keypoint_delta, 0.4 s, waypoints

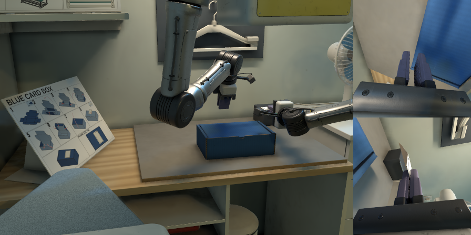R 359 329 1201, -15 1 99, 0 -100 1, 0. L 169 305 1194, -5 94 34, 13 35 -93, 13. Base. Camera 479, 0 28 96, 100 2 0

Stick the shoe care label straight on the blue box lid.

R430500422502494500502503500 L503501504500499500500500500 B500500500
